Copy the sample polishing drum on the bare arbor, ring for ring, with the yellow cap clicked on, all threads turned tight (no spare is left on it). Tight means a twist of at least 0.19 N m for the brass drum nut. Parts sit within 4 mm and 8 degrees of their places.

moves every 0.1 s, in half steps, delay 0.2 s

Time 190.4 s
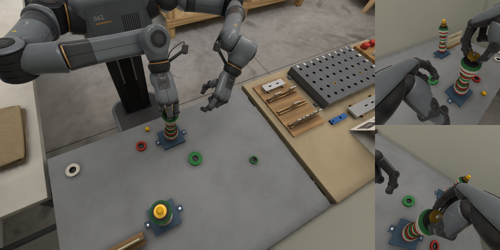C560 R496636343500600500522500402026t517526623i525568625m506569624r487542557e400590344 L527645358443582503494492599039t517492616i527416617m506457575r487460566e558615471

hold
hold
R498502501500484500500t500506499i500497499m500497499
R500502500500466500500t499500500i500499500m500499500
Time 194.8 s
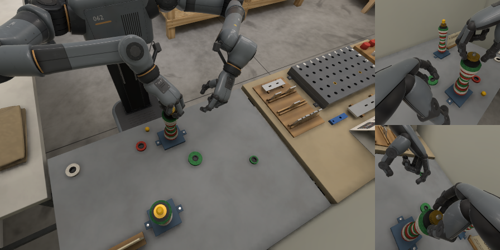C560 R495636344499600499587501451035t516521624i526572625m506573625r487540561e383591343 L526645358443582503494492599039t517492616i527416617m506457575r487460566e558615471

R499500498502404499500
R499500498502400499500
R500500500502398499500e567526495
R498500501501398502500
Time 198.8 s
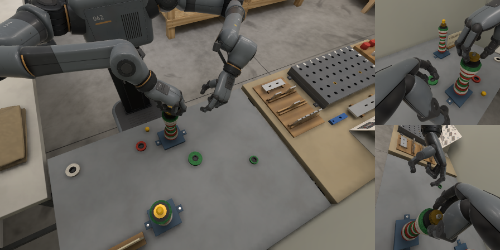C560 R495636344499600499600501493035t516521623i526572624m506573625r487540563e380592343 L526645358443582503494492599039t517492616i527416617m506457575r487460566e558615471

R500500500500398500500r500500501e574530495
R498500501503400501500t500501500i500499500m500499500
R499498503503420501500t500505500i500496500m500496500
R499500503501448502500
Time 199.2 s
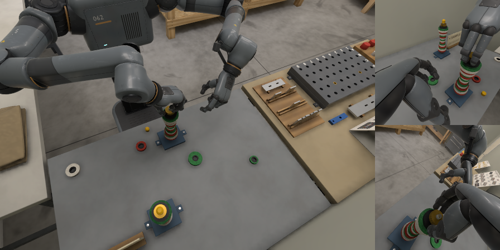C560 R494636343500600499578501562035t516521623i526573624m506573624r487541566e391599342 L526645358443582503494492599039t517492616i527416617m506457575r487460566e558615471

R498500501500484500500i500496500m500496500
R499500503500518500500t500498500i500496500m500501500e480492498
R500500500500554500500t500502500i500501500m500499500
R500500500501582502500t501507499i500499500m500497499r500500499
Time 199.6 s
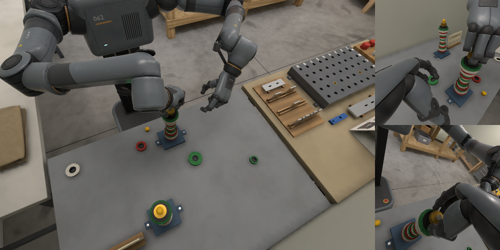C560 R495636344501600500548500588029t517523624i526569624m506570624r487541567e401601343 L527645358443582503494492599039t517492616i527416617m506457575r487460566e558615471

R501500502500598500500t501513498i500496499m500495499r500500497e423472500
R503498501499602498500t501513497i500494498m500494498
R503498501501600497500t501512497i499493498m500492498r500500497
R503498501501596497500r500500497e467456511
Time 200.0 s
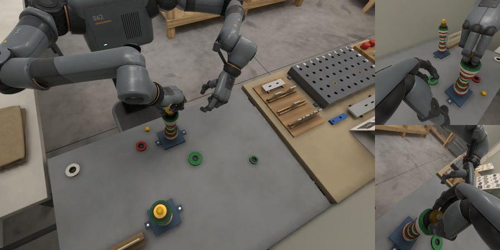C560 R495636344499600499586501550027t517525623i525568625m506570624r487541566e388597342 L526645358443582503494491599039t517492616i527416617m506457575r487460566e558615471

R503496501501596497500
R503496501499598498500t501512497r500500497
R503498501500600500500
R502498499500602500500r500500497e555480502
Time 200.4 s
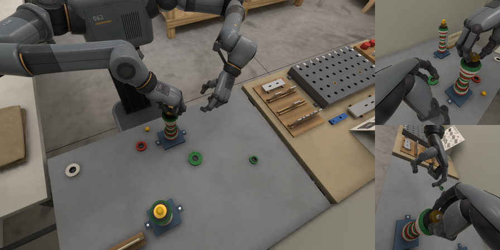C560 R495636344499600500599501489026t516526623i525568624m506569625r487541562e380588344 L526645358443582503494492599039t517492616i527416617m506457575r487460566e558615471

R502498499499602498500
R502498499500602500500
R500496500500586500500r500501498e574484511
R500496500498560501500
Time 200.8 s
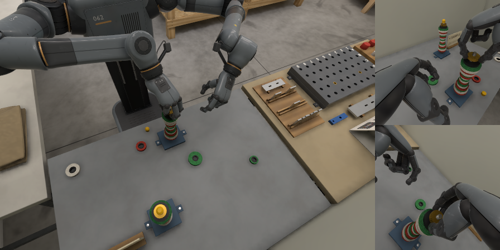C560 R496636344500600500558500418026t516526623i525567624m506569625r487541559e391585344 L526645358443582503494491599039t517492616i527416617m506457575r487460566e558615471

R498496501498534501500
R498496501500514500500
hold
hold
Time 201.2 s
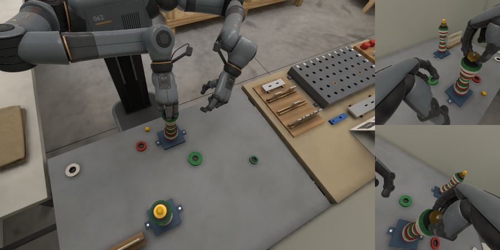C560 R496636343500600499514499401026t516526623i525567624m506569625r487542557e402583346 L527645358443582503494491599039t517492616i527416617m506457575r487460566e558615471

hold
R498498501500486500500t501506499i500497500m500496499r500501500
R500498500500466500500t500499500i500500501m500499500r500500501
R498496501500438500500i500501500m500501500r500499500e446504493
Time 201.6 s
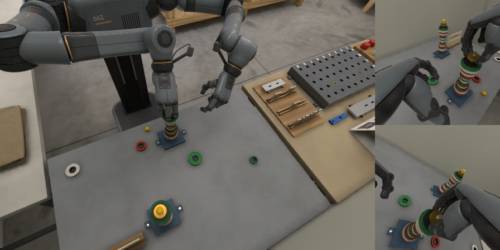C560 R496636343500600500514500401026t516526623i525567624m506569625r487542557e403583346 L527645358443582503494491599039t517492616i527416617m506457575r487460566e558615471

R498498501500414500500t499499500i500502500m500502500r500499500
R497500502500402500500t499499500i500503499m500503500
R496502500500398500500t500498500m500503500e428516497
R496502500502398499500
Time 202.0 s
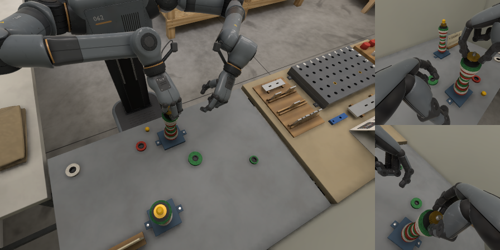C560 R496636344499600499560500420030t516523624i526569625m506571625r487541557e392584345 L526645358443582503494492599039t517492616i527416617m506457575r487460566e558615471

R497500499502400499500
R497500499502402499500t500499500i500501501r500500503
R500500500500404500500r500499505
R500502500500404500500t501499500i500501501r500500507e534558487
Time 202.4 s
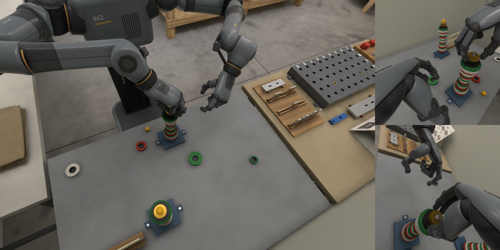C560 R495636344499600499599500483034t516521624i526571624m506573625r487541557e381588344 L526645358443582503494492599039t517492616i527416617m506457575r487460566e558615471

R498502501503400501500i500501500r500499506
R496504500503398501500r500500505
R498500501503400501500t500501500i500498500m500498500
R499500503501418502500t500505500i499494500m500494500
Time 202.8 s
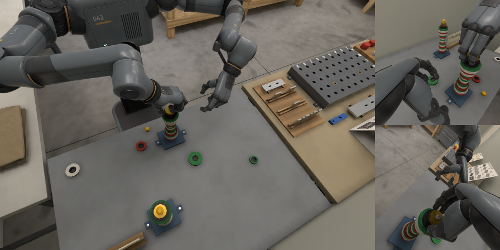C560 R495636343500600499585500553036t517521624i526572625m506573625r487540564e386597342 L526645358443582503494492599039t517492616i527416617m506457575r487460566e558615471

R499500503501444502500
R499500503501480502500t500505500i500495500m500494500e519498505
R498500501501516502500t500501499i500499499m500499499
R498500501500550500500t500507498i500497499m500497498r500500499
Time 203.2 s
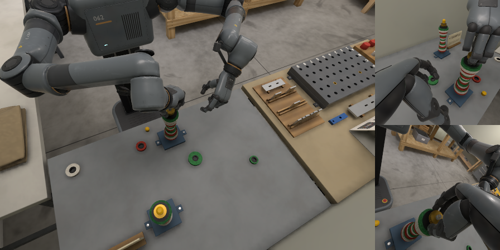C560 R495636344501600500547500588028t517523624i525568625m506569625r487540566e401602343 L527645358443582503494492599039t517492616i527416617m506457575r487460566e558615471

R500500500500580500500t501512497i500495498m500495497r500500497e429480494
R501498502500596500500t502513498i500494499m500494498
R501498502500602500500r500500497
R503498501501602497500i499493499m500494498r500500497
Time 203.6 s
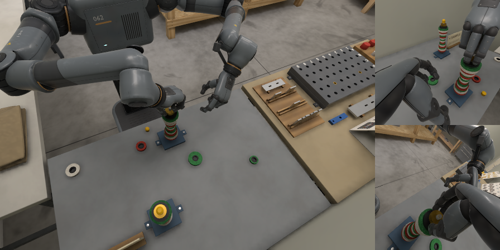C560 R495636344500600500580501560026t517525623i525567624m506568624r487541565e393600342 L526645358443582503494491599039t517492616i527416617m506457575r487460566e558615471

R503498501501598497500
R503498501499596498500t501511497r500500497
R503498501500596500500
R503498501501600497500r500500497
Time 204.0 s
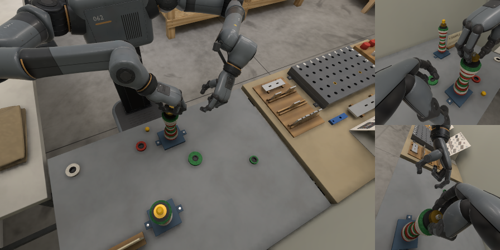C560 R495636344499600500600501490026t517525624i525567625m506568624r487541561e381592343 L526645358443582503494492599039t517492616i527416617m506457575r487460566e558615471

R503498501499602498500e552480501
R502498499500602500500
R502498499500602500500r500501498e582476509
R502498499500588500500t501507499i500497499m500497499r500501499
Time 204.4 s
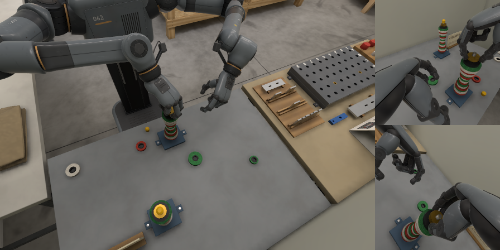C560 R495636343500600500567500425026t517525623i525567625m506568624r487541558e386588344 L526645358443582503494491599039t517492616i527416617m506457575r487460566e558615471

R503498501498562501500t500501500i500499500m500499500r500500501
R500498500498530501500t500499500i500501500m500501500
R498498501501496502500t501499500i500502500m500502500
R498498501501462502500t501499500i500503500m500502500
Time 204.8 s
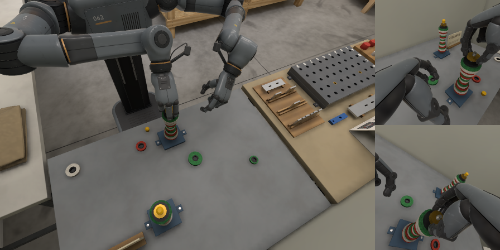C560 R496636343500600499517499402028t516523623i525567625m506569625r487541558e401585345 L526645358443582503494491599039t517492616i527416617m506457575r487460566e558615471

R498500501500428500500t501498500i500503500m500503500e438510491
R497500502500408500500t500497500i500503500m500503500
R497500502500400500500t500498500i500504500m500502500r500500501
R497500502500398500500r500499504e434512500
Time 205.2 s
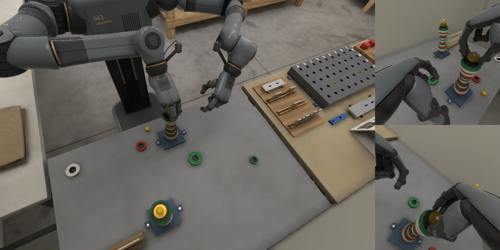C560 R496636343500600499551500414033t517522623i526570625m506572625r487541559e395586344 L527645358443582503494492599039t517492616i527416617m506457575r487460566e558615471

R498500501502398499500r500499505
R497500499502400499500r500500506
R498500497502404499500
R499500498502404499500i500499500
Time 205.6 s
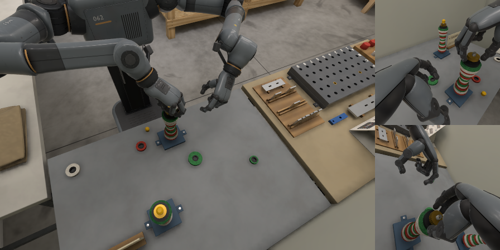C560 R495636344499600499596500472036t516520623i526574625m506573625r487540563e382589344 L526645358443582503494492599039t517492616i527416617m506457575r487460566e558615471

R498500501502400499500r500500501
R498500501500398500500r500500501
R498500501501400502500
R499500503503406501500t500503500i500495500m500496500
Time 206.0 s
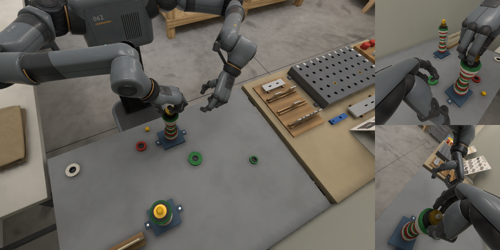C560 R495636343500600499590500543036t516520623i526573625m506573625r487540566e384595342 L526645358443582503494492599039t517492616i527416617m506457575r487460566e558615471

R499500503503428501500t500505500i499494500m500495500e567510506
R499500503503454501500i499493500m500495500
R498498501501478502500t500504500m500498500
Rt500502499i500497499
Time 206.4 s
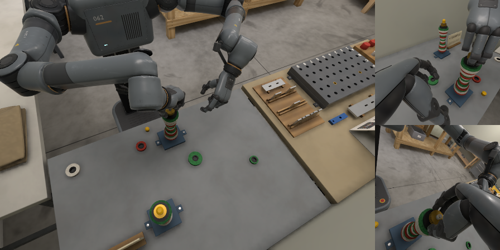C560 R495636343501600500550500587029t517523623i525569625m506570625r487540567e399600342 L527645358443582503494491599039t517492616i527416617m506457575r487460566e558615471

Rt501508498i500496498m500497498r500500498
Rt501512498i499493498m500494498r500500497
R500500500500502500500t501510498
R501498502500516500500t501510498r500500497
R500498500500536500500r500500497
